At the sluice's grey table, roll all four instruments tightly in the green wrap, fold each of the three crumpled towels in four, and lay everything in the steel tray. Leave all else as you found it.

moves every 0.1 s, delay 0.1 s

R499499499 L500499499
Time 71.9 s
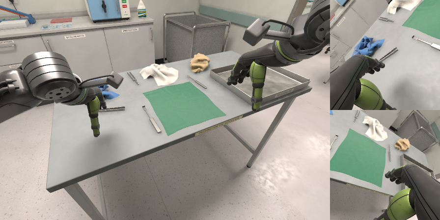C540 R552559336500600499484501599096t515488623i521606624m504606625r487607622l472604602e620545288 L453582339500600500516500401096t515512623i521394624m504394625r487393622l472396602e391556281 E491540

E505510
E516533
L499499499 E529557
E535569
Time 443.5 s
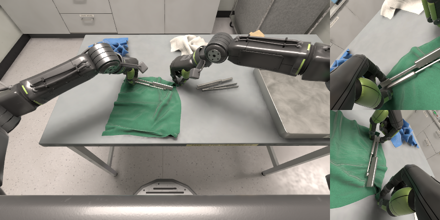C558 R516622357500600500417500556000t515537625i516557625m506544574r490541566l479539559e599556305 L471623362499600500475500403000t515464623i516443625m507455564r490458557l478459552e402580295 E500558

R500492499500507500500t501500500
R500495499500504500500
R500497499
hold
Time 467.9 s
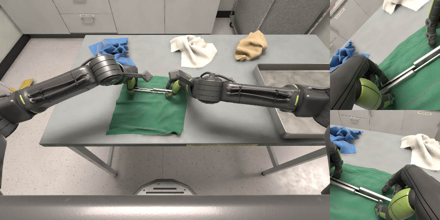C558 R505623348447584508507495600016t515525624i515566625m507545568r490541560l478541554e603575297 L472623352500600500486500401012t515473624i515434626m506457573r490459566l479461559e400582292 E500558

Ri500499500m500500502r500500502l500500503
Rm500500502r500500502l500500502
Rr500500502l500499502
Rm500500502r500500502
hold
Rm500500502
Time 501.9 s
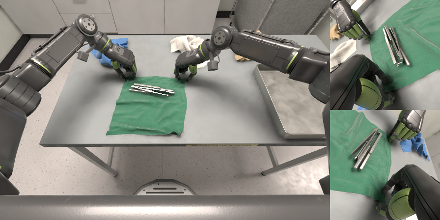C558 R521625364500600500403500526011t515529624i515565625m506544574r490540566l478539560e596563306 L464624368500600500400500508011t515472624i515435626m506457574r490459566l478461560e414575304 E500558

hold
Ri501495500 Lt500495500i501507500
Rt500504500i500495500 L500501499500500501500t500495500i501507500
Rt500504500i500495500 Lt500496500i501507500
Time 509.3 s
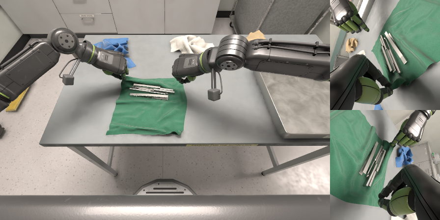C558 R519610348506593535402498522000t513539624i518549625m507544572r490540563l479539557e609552298 L461616359506594535401502512000t515461625i517448626m506455563r490457556l478458551e393577288 E500558

R501501505496501501500t501494500i500511502m500500501r500500501l500500501
R501503510493503502500t501486500i499522503m500500502r500500502l500500502
R501505515490504502500t501485500i498523502m500500503
R502507519487504503500i497518500r500500502
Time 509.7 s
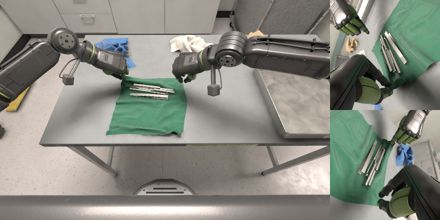C558 R519611350505595529403498524001t514533624i518556627m506544572r490540564l479539558e607553299 L461616359506594535401502512000t515461625i517448626m506455563r490457556l478458551e393577288 E500558

R502507521486505504500t501496500i498507498
R502507519487505504500i499499498
R501506516488504503500e484505510
R501503511492502502500t500501500
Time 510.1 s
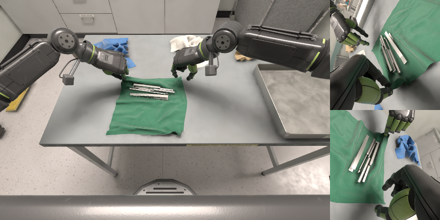C558 R519615358502600509405499531019t514523624i515572627m507544575r490540566l479539559e602555303 L461616359506594535401502512000t515461625i517448626m506455563r490457556l478458551e393577287 E500558

R501501506495501501500
R501501502498501501500t500501500
hold
hold
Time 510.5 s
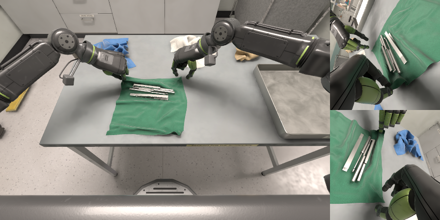C558 R519617362500600500406500533017t515524624i516570626m507544575r490540566l479539559e598557305 L461616359506594535401502512000t515461625i517448626m506455563r490457556l478458551e393577287 E500558

hold
R499501500500499500500t501502500i500496499
R497504501500497500500t501511498i501487497m500500498r500500498l500500499
R495508502500496500500t500503500i500496499m500500499r499500500l500500501
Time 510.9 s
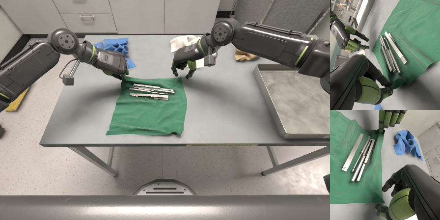C558 R519618362499600500405499532015t515526624i516567625m507544575r490540566l479539559e598557305 L461616359506594535401502512000t515461625i517448626m506455563r490457556l478458551e393577287 E500558

R495510503500495499500t501512497i501488497m500500498r500500498l500500499
R496510502500496499500t500499500i500501500m500500501r500500501l500500501
R497509501500497500500t501508498i501493498m500500498r500500498l500500498
R499507500t499494502i499509502m500500501r500500501l500500501
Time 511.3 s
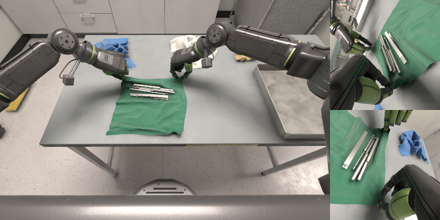C558 R517622363500600500404500527002t516534623i516558623m507544573r490540565l479539559e594560307 L461616359506594535401502512000t515461625i517448626m506455563r490457556l478458551e393577287 E500558

R500505499
R501503499
R501502499
hold
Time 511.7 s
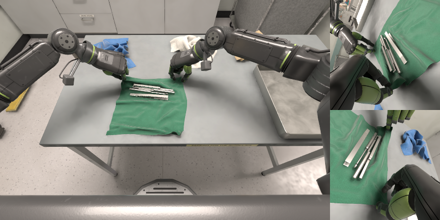C558 R517625363500600500403500526010t515529624i515566625m507544574r490540566l478539560e593562307 L461616359506594535401502512000t515461625i517448626m506455563r490457556l478458551e393577287 E500558

Rt500499500
Ri500499500
Rt500498500
Rt500504500i500496500
R500500499
R499500500i500496500
R498500500t500504500i500495500
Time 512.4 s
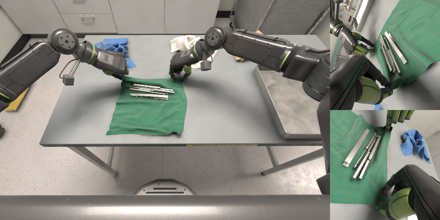C558 R516625364500600500403500526007t515532624i515563625m507544574r490540566l478539560e593562308 L461616359506594535401502512000t515461625i517448626m506455563r490457556l478458551e393577287 E500558

R498500500
R498500500t500503500i501495500
R498500499t500504500i501495500
R499500499i501495500
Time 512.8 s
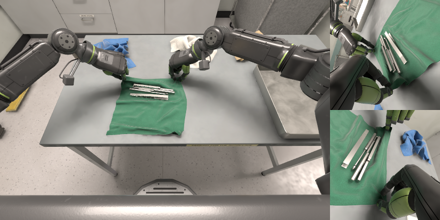C558 R515625364500600500403500526001t515535624i516558625m507544574r490540566l478539560e592562308 L461616359506594535401502512000t515461625i517448626m506455563r490457556l478458551e393577287 E500558

Rt500504500i501495500
Rt500504500i501495500
Rt500504500i501494499
Rt500504500i501494498
